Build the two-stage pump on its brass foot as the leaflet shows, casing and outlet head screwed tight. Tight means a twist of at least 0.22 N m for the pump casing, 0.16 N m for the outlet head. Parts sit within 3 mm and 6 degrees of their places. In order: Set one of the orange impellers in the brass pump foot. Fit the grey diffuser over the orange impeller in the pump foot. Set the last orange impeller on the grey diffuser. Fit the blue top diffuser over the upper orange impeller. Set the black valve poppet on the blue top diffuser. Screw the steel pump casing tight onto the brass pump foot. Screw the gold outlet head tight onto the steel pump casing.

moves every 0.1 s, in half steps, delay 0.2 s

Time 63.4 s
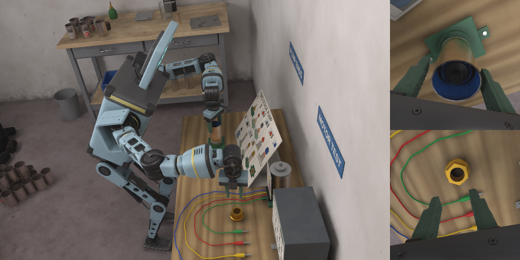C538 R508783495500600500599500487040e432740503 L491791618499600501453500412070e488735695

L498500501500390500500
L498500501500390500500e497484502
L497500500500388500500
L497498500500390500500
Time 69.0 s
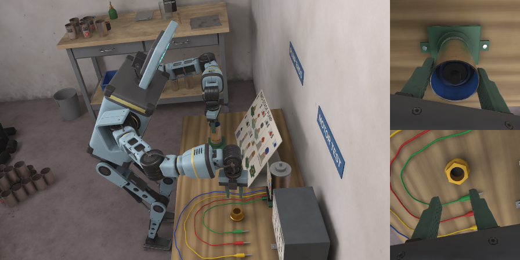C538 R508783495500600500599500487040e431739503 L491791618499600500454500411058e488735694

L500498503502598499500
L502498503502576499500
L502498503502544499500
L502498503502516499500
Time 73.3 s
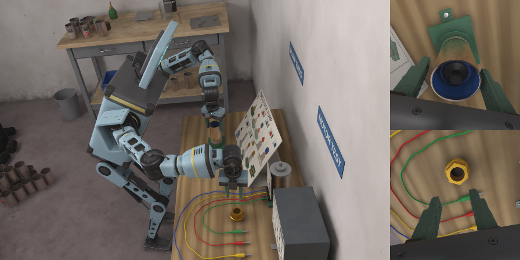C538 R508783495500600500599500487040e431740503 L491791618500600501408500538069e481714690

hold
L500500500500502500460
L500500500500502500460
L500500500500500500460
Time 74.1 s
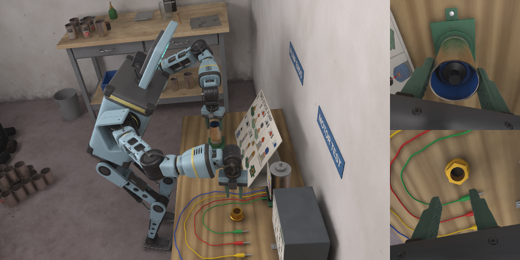C538 R508783495500600500599500487040e431740503 L491791618500600501405500533058e481714690

L502500499500588500500
L502500499500606500500
L500500497500612500500
L500500497500614500500
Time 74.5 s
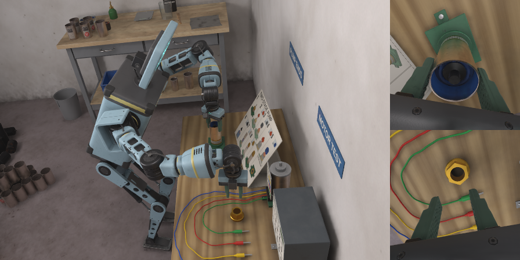C538 R508782495500600500599500487040e431740503 L490791618500600501433500574058e483717691

L500500497500614500500e507520507
L500500497500614500500
L499500498500614500500
L499500498501614502500
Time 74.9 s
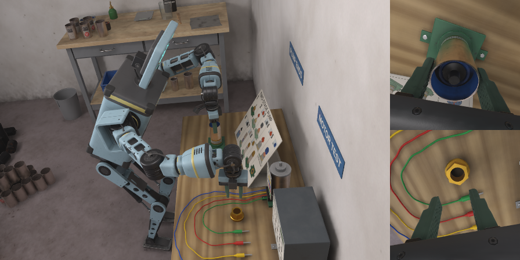C538 R508782495500600500599500487040e431740503 L490791618501600500512500599058e485722693

L499498498501612502500e504514502
L499498498500614500500
L499498498500614500500
L499498498500614500500
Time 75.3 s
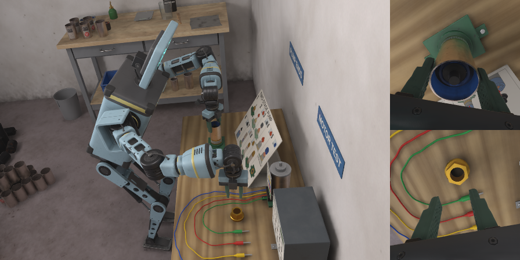C538 R508783495500600500599500487040e431740503 L490791618500600500583500556058e486726695

L497498500500614500500
L497498500501612502500e503512500
L497498500501614502500
L497498500500614500500
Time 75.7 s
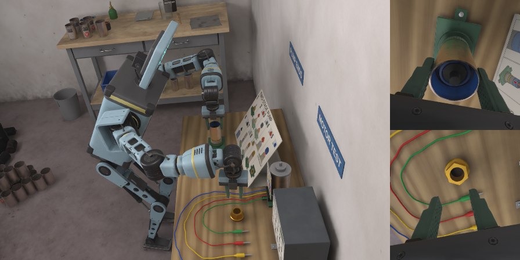C538 R508783495500600500599500487040e431740503 L491791618500600500597500475058e487730695

L498498501500612500500
L498498501501614502500e503510498
L498498501501614502500
L498498501500614500500
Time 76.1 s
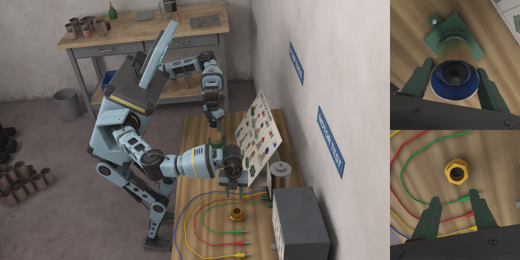C538 R508783495500600500599500487040e431739503 L491791618499600500545500411058e488733695

L498498501500614500500
L500498503500614500500e500502497
L500498503500614500500
L501498502502612499500
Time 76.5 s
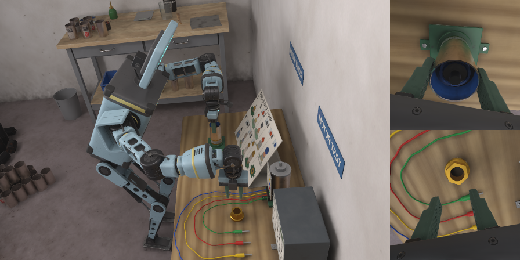C538 R508783495500600500599500487040e431740503 L491791618499600500463500407058e488736694

L501498502502596499500
L502498503502576499500
L502498503502546499500
hold
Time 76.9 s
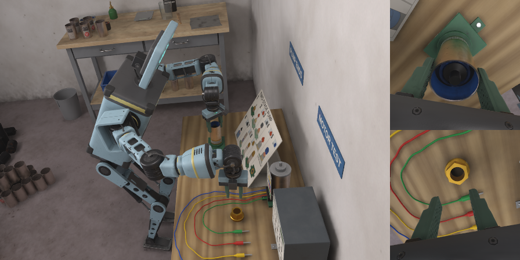C538 R508783495500600500599500487040e431740503 L491791617499600501409500459058e488738694

hold
hold
L502498503502500499512
hold
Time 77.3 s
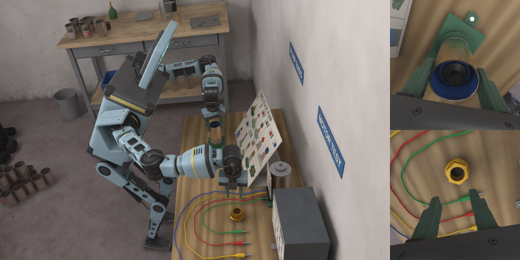C538 R508783495500600500599500487040e431740503 L491791617499600501404500471058e488738694

hold
hold
L500500500500484500500
L500500500500454500500
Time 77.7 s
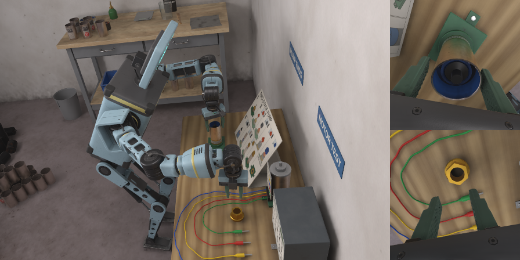C538 R508783495500600500599500487040e431740503 L491791618500600501404500471070e488738694

L501500502500424500500
L500500503500402500500e499490506
L498500501500390500500
L498500501500388500500
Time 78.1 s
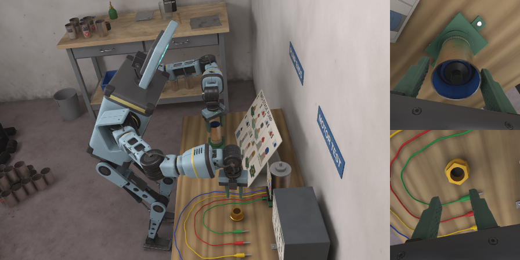C538 R508783495500600500599500487040e431740503 L491791618499600501425500434070e488737694

L498500501500388500500e498486504
L498500501500388500500
L498500501499386498500
L497502500500386500500
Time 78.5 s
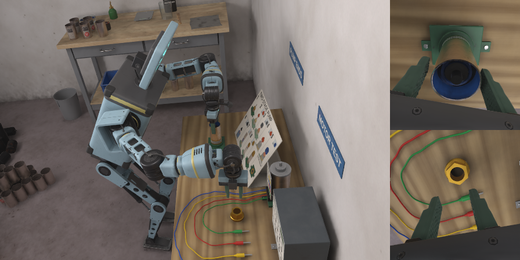C538 R508782495500600500599500487040e431739503 L491791618499600501500501400070e488734695

L499498498500396500500e497486500
L500500500500412500500
L498500501500440500500
L500500500500472500500
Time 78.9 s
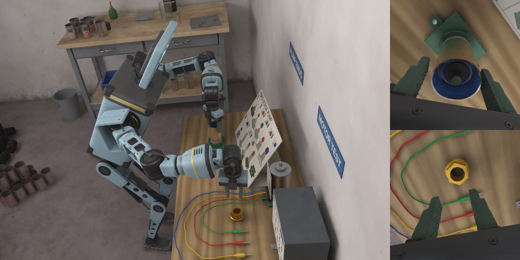C538 R508783495500600500599500487040e431739503 L490791618499600500573501431070e487732695

hold
L500500500
hold
L500500500500500500460
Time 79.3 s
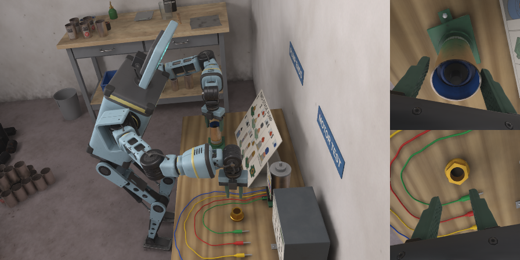C538 R508783495500600500599500487040e431739503 L490791618499600500585501447070e487731695

L500500500500500500460
L500500500500500500460
L497500502500502500490
L497500502500518500490
L498500501500544500490
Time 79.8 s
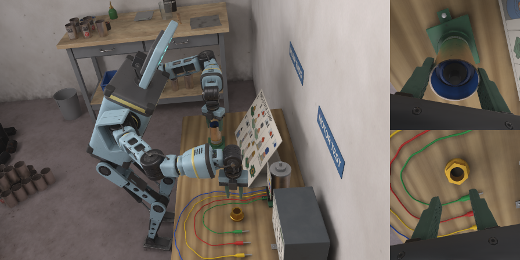C538 R508783495500600500599500487040e431739503 L491791618499600500585500447059e487731695

L498500501500572500500e501506502
L498500501500594500500
L500500503500608500500
L500500503500610500500
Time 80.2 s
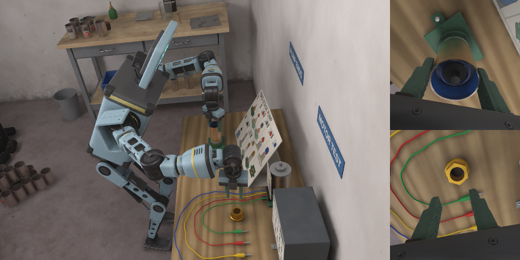C538 R508783495500600500599500487040e431739503 L491791618499600500558500418059e487733695

L500500503500610500500e501506502
L501500502500610500500
L501500502500612500500
L501500502500610500500
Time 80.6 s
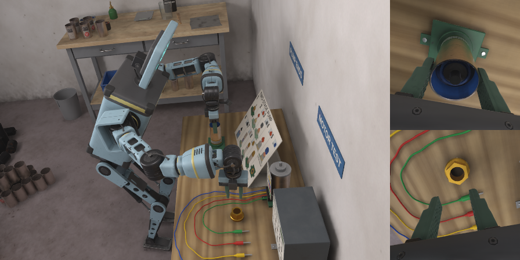C538 R508783495500600500599500487040e431740503 L491791618499600500480500402059e488735695

L501500502500602500500
L501500502500590500500
L503500500500574500500e500500500
L503500500500552500500
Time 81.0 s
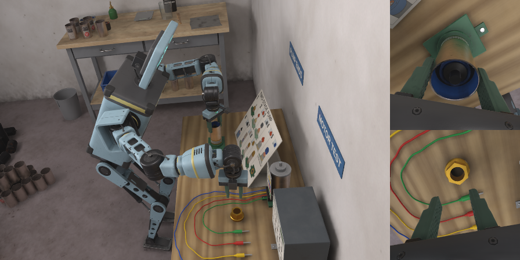C538 R508783495500600500599500487040e431740503 L491791618499600501417500444059e488738694

L504500502502532499500
L502500503500518500500
L502500503500512500500
hold
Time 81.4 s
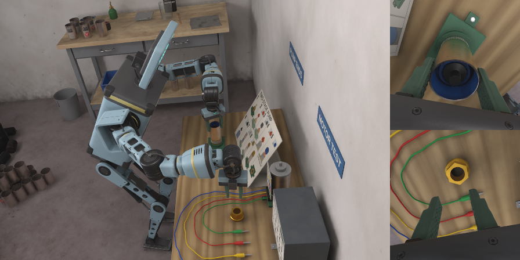C538 R508783495500600500599500487040e431740503 L491791617499600501404500471059e488738694

hold
R501500502500500500528 L504500502500508500522
hold
hold
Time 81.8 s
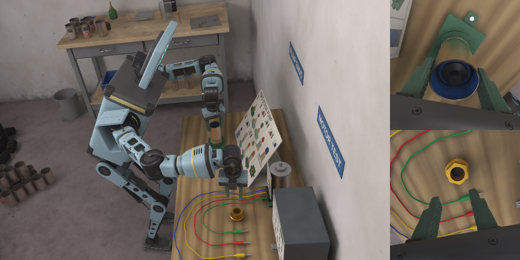C538 R508783495500600500599500487041e431740503 L491791617500600501404500472059e488738694

hold
R499512498 L497490500
R500532500 L498470501
R500556500 L498448511502496499500
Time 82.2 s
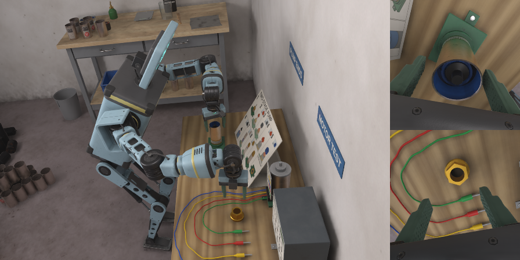C538 R508783495500600500599500487068e431740503 L491791618500600501403500475081e488737694

R500576500 L498430528502490499500
R500576500 L494422551500482500500
R500562500 L492424569500476500500
R498540501 L491428582500472500500e482460576
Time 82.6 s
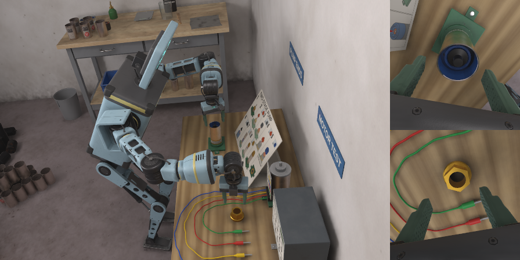C538 R508796495500600501599500487068e431746502 L491779622500600501405500470081e487730700

L491434585500470500500e478462576
R500502500 L491440589500470500500e474472579
L490446595501470502500e469478582
L489458596501470502500e465484583
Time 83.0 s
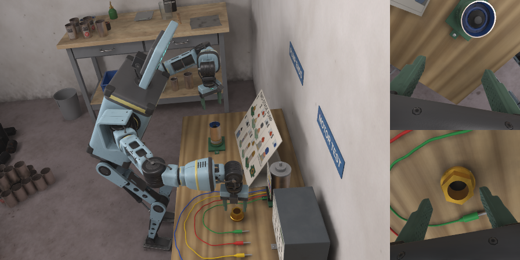C538 R508803495500600501599500487068e430749502 L489763640500600500413500450081e482723717

L490466597502472499500
L490478587502476499500
L494490568501480502500
L497496541501488502500
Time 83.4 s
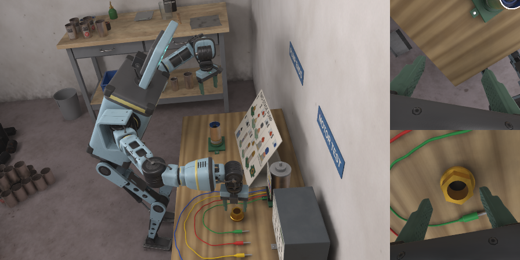C538 R508803495500600501599500487068e430749502 L486754661500600501426501432081e474721735

L498498518
hold
L500500497500500500500
hold
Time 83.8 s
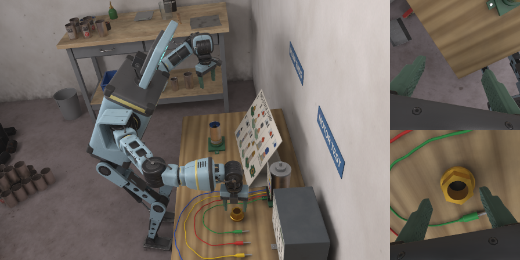C538 R508803495500600501599500487068e430749502 L485753669500600501432501427081e472722740

R504506502499498498500 L500502500
R509518506
R509528506498498501500 L500500500
R505534504
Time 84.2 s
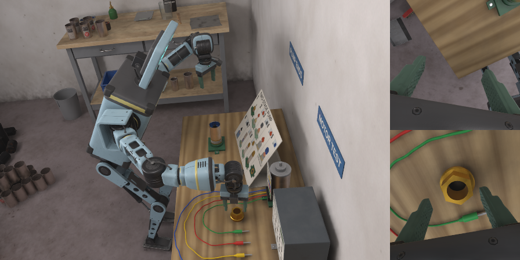C538 R508804495501600500599499488068e431749502 L485753668500600501432500427081e472722740

R501532502
R500524500e503502500
R499514498
hold
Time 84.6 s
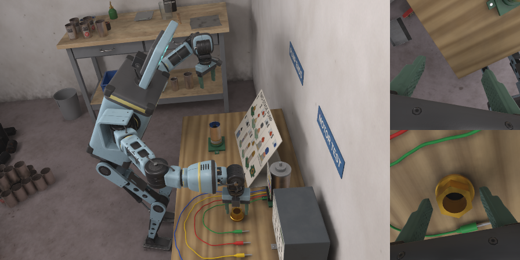C538 R509811496500600500599500488068e432751503 L486753668500600501432500427081e472722740

R500500500
hold
hold
R500500500500498500460
R500500500500498500460
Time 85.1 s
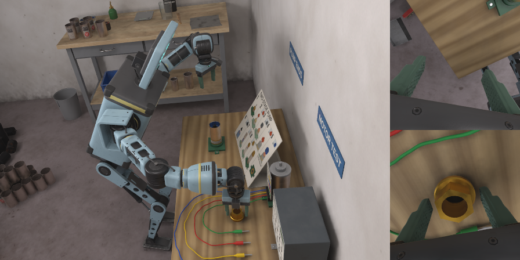C538 R509812496500600500599500488068e432751503 L485753668500600501432500427081e472722740

R500500500500500500460
R500500500500502500460
R500500500500500500490
R500500500500500500490
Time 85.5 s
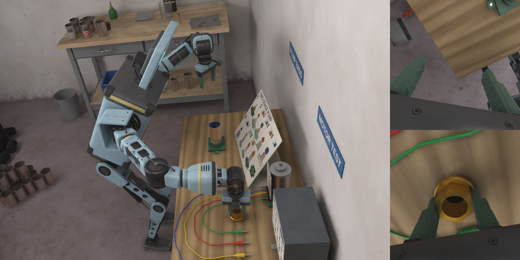C538 R509812496500600500599500488043e432751503 L485753668500600501432500427081e472722740

R501490502500500500490
R500472503
R499448516502490499500
R495428538502474499500
R491422560500460500500
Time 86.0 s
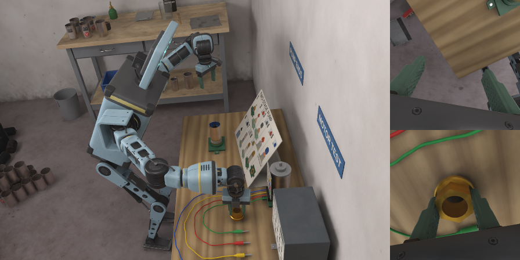C538 R509809497500600500599500490043e431750503 L486753668500600501432500427081e472722740

R489426576500450500500
R489432578501448502500e498470501
R489434578501448502500e506470505
R488438581500446500500e507476507
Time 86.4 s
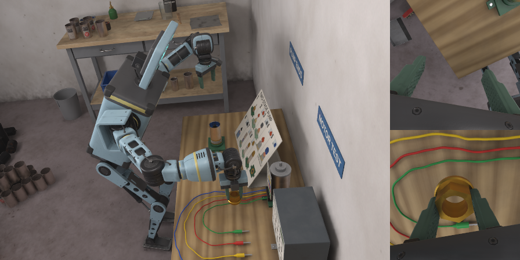C538 R507793510500600500598500521043e430744502 L485753668500600501432500427081e472722740

R486444585502446499500e514480510
R489450586503448500500e512476511
R487458587501448502500
R487462590500446500500
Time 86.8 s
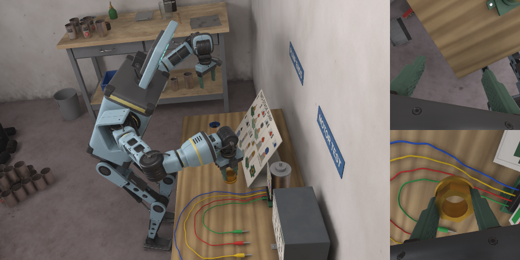C538 R504780528501600500581499558043e432738504 L486753668500600501432500427081e472722740

R488468591502448499500
R486474595500448500500
R486480595500448500500
R485488598500448500500e532488532
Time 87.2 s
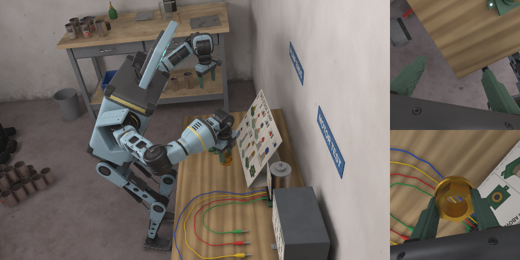C538 R501773548500600500552500586043e438736508 L485753668500600501432500427081e472722740

R485494601501448502500e536488538
R486496602503448500500e541492545
R486498602502448499500e540494547
R485496601500448500500
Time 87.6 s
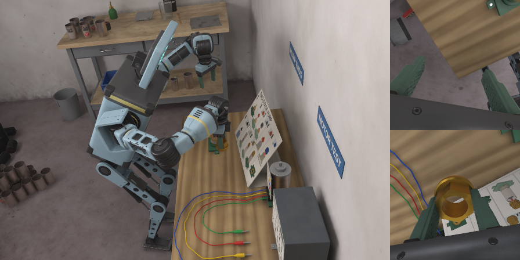C538 R498771570500600500514500599043e446734517 L485753668500600501432500427081e472722740

R483496602500446500500
R485500601500448500500
R484502599502448499500e537498564
R485504598502448499500e533496565
